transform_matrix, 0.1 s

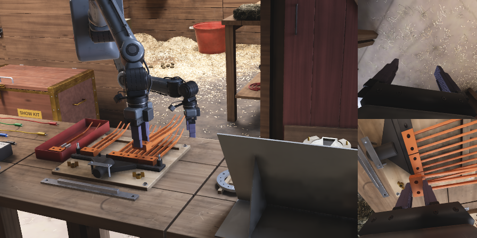R 147 -744 956, 0 -1 -100, 59 81 0, 29. L 385 -72 699, 0 0 -100, 0 100 0, 94. Base. Camera 143 -2182 1561, 8 93 -35, 99 -11 -6
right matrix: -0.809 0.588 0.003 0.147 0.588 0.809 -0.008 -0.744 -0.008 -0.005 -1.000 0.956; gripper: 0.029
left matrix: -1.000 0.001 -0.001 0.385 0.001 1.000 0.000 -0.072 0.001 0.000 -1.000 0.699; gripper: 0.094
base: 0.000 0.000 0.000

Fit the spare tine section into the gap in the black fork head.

right matrix: -0.827 0.562 0.001 0.102 0.562 0.827 0.001 -0.714 0.000 0.002 -1.000 0.956; gripper: 0.000
left matrix: -1.000 0.001 0.000 0.385 0.001 1.000 0.000 -0.072 0.000 0.000 -1.000 0.699
